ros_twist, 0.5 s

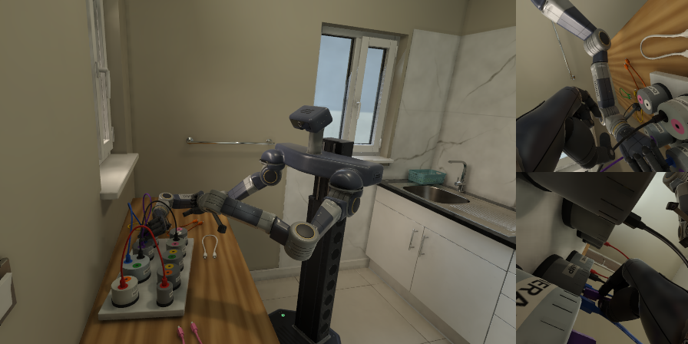R 691 -238 946, 93 28 -24, -28 96 2, 0, tips 7 44 122, 16 55 126, 7 45 63, -10 43 56, -22 42 51. L 530 -175 1045, 49 -74 -47, 83 55 0, 15, tips 17 -25 107, 17 -68 108, 7 -44 74, -10 -40 66, -21 -39 59. Base. Camera 983 809 1504, -61 -75 -26, -79 61 6

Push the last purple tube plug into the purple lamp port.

right_twist: {linear: {x: 0.003, y: -0.008, z: -0.003}, angular: {x: 0.00, y: 0.00, z: 0.00}}
right_gripper: {position: 0.000}
right_thumb: {thumb_x: -0.002, thumb_y: -0.001, thumb_z: 0.002}
right_index: {index_x: 0.000, index_y: 0.000, index_z: 0.000}
right_middle: {middle_x: 0.000, middle_y: 0.000, middle_z: 0.000}
right_ring: {ring_x: 0.000, ring_y: 0.000, ring_z: 0.000}
right_little: {little_x: 0.000, little_y: 0.000, little_z: 0.000}
left_twist: {linear: {x: 0.000, y: 0.001, z: 0.000}, angular: {x: 0.00, y: 0.00, z: 0.00}}
left_gripper: {position: 0.016}
left_thumb: {thumb_x: 0.000, thumb_y: 0.000, thumb_z: 0.000}
left_index: {index_x: 0.000, index_y: 0.000, index_z: 0.000}
left_middle: {middle_x: 0.000, middle_y: 0.000, middle_z: 0.000}
left_ring: {ring_x: 0.000, ring_y: 0.000, ring_z: 0.000}
left_little: {little_x: 0.000, little_y: 0.000, little_z: 0.000}
cmd_vel: {linear: {x: 0.000, y: 0.000}, angular: {z: 0.002}}
